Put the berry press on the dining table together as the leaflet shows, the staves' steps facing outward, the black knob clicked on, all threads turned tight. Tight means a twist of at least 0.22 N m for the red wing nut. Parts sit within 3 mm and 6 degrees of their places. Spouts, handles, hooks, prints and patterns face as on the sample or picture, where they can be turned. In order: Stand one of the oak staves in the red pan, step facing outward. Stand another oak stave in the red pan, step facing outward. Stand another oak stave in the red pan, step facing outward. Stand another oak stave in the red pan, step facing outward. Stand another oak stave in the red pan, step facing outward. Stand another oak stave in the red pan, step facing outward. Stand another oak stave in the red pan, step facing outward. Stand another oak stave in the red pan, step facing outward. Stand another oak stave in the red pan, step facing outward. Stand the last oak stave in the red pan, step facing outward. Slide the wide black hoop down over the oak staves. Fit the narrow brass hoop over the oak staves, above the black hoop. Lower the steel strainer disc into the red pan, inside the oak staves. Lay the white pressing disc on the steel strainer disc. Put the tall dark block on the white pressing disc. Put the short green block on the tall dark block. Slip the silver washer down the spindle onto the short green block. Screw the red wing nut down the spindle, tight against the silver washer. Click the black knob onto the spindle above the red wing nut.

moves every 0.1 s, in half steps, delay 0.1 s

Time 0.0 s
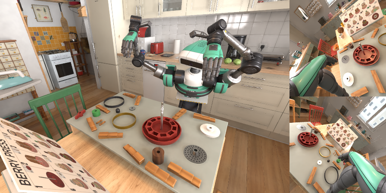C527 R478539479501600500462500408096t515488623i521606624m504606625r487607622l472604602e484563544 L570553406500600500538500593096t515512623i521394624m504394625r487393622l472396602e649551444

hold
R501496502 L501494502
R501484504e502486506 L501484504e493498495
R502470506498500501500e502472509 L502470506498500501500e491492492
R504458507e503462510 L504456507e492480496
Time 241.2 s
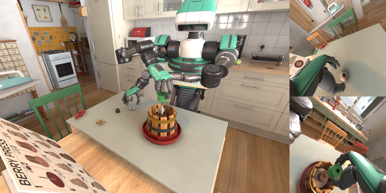C527 R517569389500600500563500422039t515520624i524573626m506574625r490541562l479540556e464542478 L477612443500600500600500494053t515487624i524419626m506419625r490460566l479461560e581558414

Rt500504499i499497499l500500498 L499506503
Rt500504499i499498499m500497499r500501498
Rt500503500i500499500r500501500l501500500
Ri500499500m500498500r500500502l500500501
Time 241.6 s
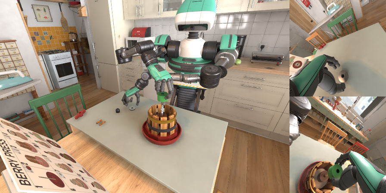C527 R517569389500600500563500423040t515518624i524572625m506574625r490541559l478540554e464542478 L476613444501600500600499493053t515487624i524419626m506419625r490460566l479461560e580559415

Rt500505500l500500502
Rt500504500
Lt500503501i499496501m500505499
Lt500511501i497488501m499517490
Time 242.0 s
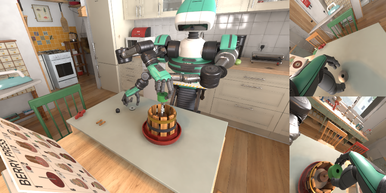C527 R517569389500600500563500423041t515518625i524573626m506574626r490541561l478540556e464542478 L476613444501600500600499493054t515487624i524419626m506419625r490460566l479461560e580559415

Lt500519500i494481499m499531472
Lt500520498i493481497m500531458
Lt500515497m501519465
Lm501507481
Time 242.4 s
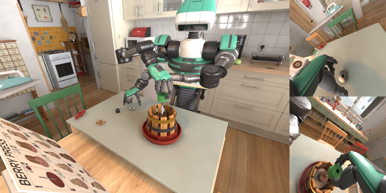C527 R517569389500600500563500423041t515518625i524573626m506574626r490541561l478540556e464542478 L476613444501600500600499493067t515507624i517398625m505453590r490460566l479461560e580559415

Lm501502493
Li499499500m500500495
hold
R501502502m500498499r500500501 Lt500488502i499512502m500500497
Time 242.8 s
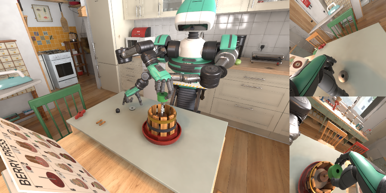C527 R517569389500600500563500423041t515518625i524573626m506574626r490541561l478540556e464542478 L476613444501600500600499493072t515512622i515394623m506456576r490460566l479461560e580559415

R503506501t500503499l501499501 L500500500t501484502i500512502
R504510503501500502500e497494504 L499502498t500483497i500511501
R504510503499500503500r500500501e497494504 L499504498t500487491i500509495
R501508502t501502500l500500501 L499504498t500488484i500511488
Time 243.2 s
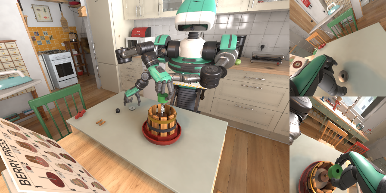C527 R518570389499600500563500423041t515518624i524573626m506574625r490541562l479539557e464542478 L476613444501600500600499493048t515495623i515407625m506457574r490460566l479461560e580559415

R499508498t501505500 L500504500t501492488i501511486
R498510496t501506499m500497499l500501500 L500506500t500492500i501511496m500500499r500500499l500500499
R499510498r500500499l500501499 L499506498t500500499i500500499m500499500l501500500
R500510500t500504500r500500498 L497506499t500497498i500503499m500499500
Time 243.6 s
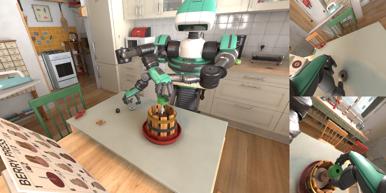C527 R518572389499600499563500423040t515518624i524573626m506574625r490541563l478540557e464542479 L476614443501600500600499493030t515484613i516422615m506457574r490460566l478461559e580559415

Rm500498500r500500499 L498504501t501488493i502512494m500500498r500500498l500499498
L500504500499500503500t501478493i503523491m500500497r500500497l500500497
L499504498t500505499i499495498m500501501r500500501l500500501
L499506498i498487500l500500502
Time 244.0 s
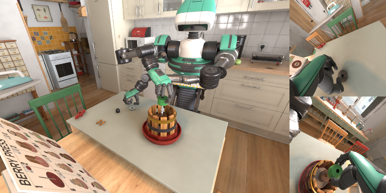C527 R518573389499600499563500423041t515518625i524573626m506574626r490541562l478540556e464543479 L476616443500600500600500493008t516470606i518437608m506456572r490460564l479461557e580560416

Rt499503499 L500510500m500500502r500500502l500500502
Rr500500501l501499500 L500512500
Rt499502499l501499501 L500512500
Rt500502500 L500510500
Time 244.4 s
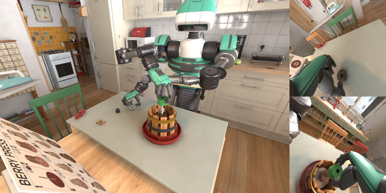C527 R518573389499600499563500423041t515518624i524573626m506574626r490541562l479540556e464543479 L475618443500600500600500493032t516486608i515421609m506456574r490460566l478461559e580561416

Rr500500501 L501510502
Rt501505500 L501512502
Rr500500499 L500512500
Rt501504500r500500499l500500499 L500512500
